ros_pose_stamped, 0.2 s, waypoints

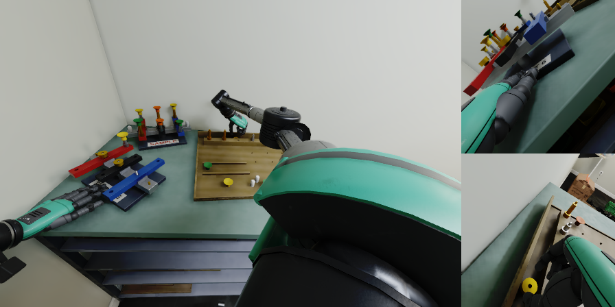R 465 -710 916, 14 -16 -98, -75 -66 0, 21, tips 15 21 125, 15 72 125, 6 43 74, -10 40 66, -21 39 60. L 566 -55 829, 14 -29 -95, -32 89 -32, 30, tips 55 -104 74, 27 -145 95, 4 -154 101, -18 -145 97, -40 -121 88. Base. Head -55 31. Camera 111 -74 1302, 41 -70 -58, -81 -57 11
right_pose: {position: {x: 0.4653, y: -0.7101, z: 0.9163}, orientation: {x: 0.907, y: -0.408, z: 0.095, w: 0.044}}
right_gripper: {position: 0.0211}
right_thumb: {thumb_x: 0.0151, thumb_y: 0.0214, thumb_z: 0.1248}
right_index: {index_x: 0.0152, index_y: 0.0717, index_z: 0.1254}
right_middle: {middle_x: 0.0062, middle_y: 0.0434, middle_z: 0.0740}
right_ring: {ring_x: -0.0098, ring_y: 0.0403, ring_z: 0.0662}
right_little: {little_x: -0.0215, little_y: 0.0389, little_z: 0.0597}
left_pose: {position: {x: 0.5664, y: -0.0547, z: 0.8289}, orientation: {x: -0.170, y: 0.972, z: -0.159, w: 0.044}}
left_gripper: {position: 0.0304}
left_thumb: {thumb_x: 0.0553, thumb_y: -0.1041, thumb_z: 0.0740}
left_index: {index_x: 0.0271, index_y: -0.1453, index_z: 0.0950}
left_middle: {middle_x: 0.0043, middle_y: -0.1535, middle_z: 0.1013}
left_ring: {ring_x: -0.0179, ring_y: -0.1451, ring_z: 0.0973}
left_little: {little_x: -0.0395, little_y: -0.1206, little_z: 0.0882}
base: {forward: 0.0000, left: 0.0000, turn_left: 0.000}
head: {pan: -0.961, tilt: 0.550}

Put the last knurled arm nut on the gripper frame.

right_pose: {position: {x: 0.4658, y: -0.7088, z: 0.9028}, orientation: {x: 0.907, y: -0.408, z: 0.095, w: 0.044}}
right_gripper: {position: 0.0213}
right_thumb: {thumb_x: 0.0152, thumb_y: 0.0213, thumb_z: 0.1248}
right_index: {index_x: 0.0154, index_y: 0.0720, index_z: 0.1258}
right_middle: {middle_x: 0.0061, middle_y: 0.0434, middle_z: 0.0744}
right_ring: {ring_x: -0.0099, ring_y: 0.0404, ring_z: 0.0664}
right_little: {little_x: -0.0212, little_y: 0.0390, little_z: 0.0597}
left_pose: {position: {x: 0.5665, y: -0.0539, z: 0.8268}, orientation: {x: -0.170, y: 0.973, z: -0.153, w: 0.042}}
left_gripper: {position: 0.0281}
left_thumb: {thumb_x: 0.0554, thumb_y: -0.1040, thumb_z: 0.0740}
left_index: {index_x: 0.0271, index_y: -0.1455, index_z: 0.0950}
left_middle: {middle_x: 0.0043, middle_y: -0.1486, middle_z: 0.1073}
left_ring: {ring_x: -0.0178, ring_y: -0.1443, ring_z: 0.0982}
left_little: {little_x: -0.0401, little_y: -0.1227, little_z: 0.0853}
base: {forward: -0.0001, left: -0.0001, turn_left: 0.000}
